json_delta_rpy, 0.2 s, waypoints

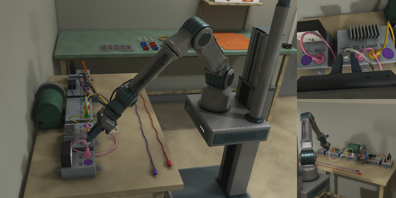R 689 220 877, 64 -2 -77, -3 -100 0, 19. Base. Camera 715 1209 1580, -22 -85 -48, -97 22 5

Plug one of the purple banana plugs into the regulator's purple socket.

{"arm": {"position": {"x": -8.0, "y": 1.2, "z": 10.3}, "rotation": {"roll": -2.0, "pitch": 2.2, "yaw": 1.7}, "grip": 0.24}}
